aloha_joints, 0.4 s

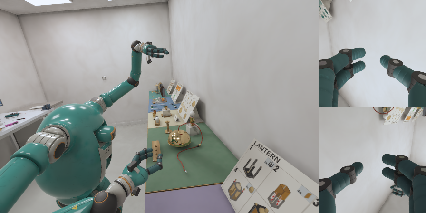R joints -9 80 12 122 -8 28 -3, 421 -264 298, 57 82 -1, -82 57 1, 28, tips 0 -23 146, 12 22 147, -12 22 147. L joints 108 63 -29 90 -89 70 100, 517 93 682, 67 -70 -27, 74 66 11, 22, tips 0 20 146, 12 -19 146, -12 -19 147. Torso joints 473. Base. Camera 453 -738 643, 1 95 -30, 99 -5 -10
[1.889, 1.098, -0.507, 1.574, -1.548, 1.217, 1.746, 0.17, 0.000, 0.020, 0.146, 0.012, -0.019, 0.146, -0.012, -0.019, 0.147, -0.159, 1.401, 0.202, 2.123, -0.139, 0.495, -0.060, 0.22, 0.000, -0.023, 0.146, 0.012, 0.022, 0.147, -0.012, 0.022, 0.147, 0.473, 0.000, 0.000, 0.000]

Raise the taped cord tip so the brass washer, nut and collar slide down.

[1.791, 1.059, -0.558, 1.671, -1.523, 1.222, 1.777, 0.17, 0.000, 0.020, 0.146, 0.012, -0.019, 0.146, -0.012, -0.019, 0.146, -0.159, 1.401, 0.201, 2.123, -0.139, 0.495, -0.060, 0.22, 0.000, -0.023, 0.146, 0.012, 0.022, 0.147, -0.012, 0.022, 0.147, 0.473, 0.000, 0.000, 0.000]
